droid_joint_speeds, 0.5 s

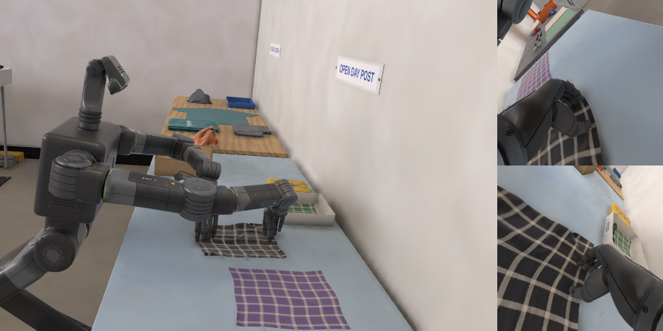R joints 89 1 -81 33 111 -69 -65, 632 35 15, 0 0 -100, 2 100 0, 45, tips 15 17 125, 21 76 126, 4 77 125, -13 78 122, -28 79 109. L joints 83 39 -85 113 91 -55 -22, 399 26 15, 0 -1 -100, 2 100 -1, 45, tips 15 -17 124, 21 -77 126, 4 -77 125, -12 -77 122, -28 -79 109. Torso joints 202. Base. Camera 358 -1380 674, 12 95 -28, 99 -10 10

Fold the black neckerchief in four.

[0.00, -0.01, 0.00, -0.02, 0.00, 0.00, -0.01, 0.64, 0.001, 0.008, 0.000, 0.000, -0.010, 0.000, 0.000, -0.010, 0.000, 0.000, -0.012, 0.000, 0.000, -0.011, 0.000, 0.00, 0.00, 0.00, 0.00, 0.00, 0.00, 0.00, 0.62, -0.001, -0.010, 0.000, -0.001, 0.011, 0.000, 0.000, 0.008, 0.000, 0.000, 0.010, 0.000, 0.000, 0.010, 0.000, 0.000, 0.000, 0.000, 0.000]
